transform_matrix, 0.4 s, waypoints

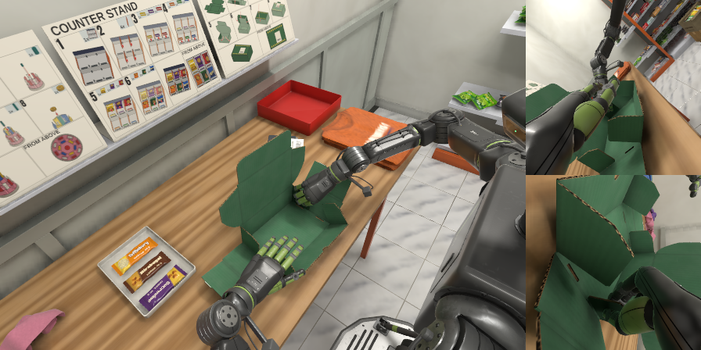R 513 -113 43, 62 -2 -78, 3 100 -1, 0, tips 17 41 124, 21 53 125, 5 53 125, -12 52 121, -27 50 109. L 393 190 114, 20 -45 -87, 7 89 -45, 31, tips 62 -99 77, 26 -141 99, 4 -149 107, -17 -138 104, -38 -119 91. Base. Camera 154 459 816, 49 -53 -70, -77 -64 -6
right matrix: -0.785 0.028 0.619 0.513 0.016 1.000 -0.024 -0.113 -0.619 -0.009 -0.785 0.043; gripper: 0.000; thumb: 0.017 0.041 0.124; index: 0.021 0.053 0.125; middle: 0.005 0.053 0.125; ring: -0.012 0.052 0.121; little: -0.027 0.050 0.109
left matrix: -0.978 0.070 0.196 0.393 -0.027 0.891 -0.453 0.190 -0.206 -0.448 -0.870 0.114; gripper: 0.031; thumb: 0.062 -0.099 0.077; index: 0.026 -0.141 0.099; middle: 0.004 -0.149 0.107; ring: -0.017 -0.138 0.104; little: -0.038 -0.119 0.091
base: 0.000 0.000 0.000

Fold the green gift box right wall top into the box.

right matrix: -0.790 0.032 0.612 0.514 0.020 0.999 -0.027 -0.115 -0.613 -0.009 -0.790 0.038; thumb: 0.019 0.064 0.114; index: 0.020 0.038 0.119; middle: 0.005 0.049 0.123; ring: -0.012 0.050 0.120; little: -0.026 0.049 0.108
left matrix: -0.978 0.070 0.197 0.395 -0.027 0.891 -0.453 0.190 -0.207 -0.449 -0.869 0.106; gripper: 0.030; thumb: 0.055 -0.104 0.074; index: 0.027 -0.143 0.097; middle: 0.004 -0.153 0.102; ring: -0.017 -0.145 0.097; little: -0.040 -0.123 0.085
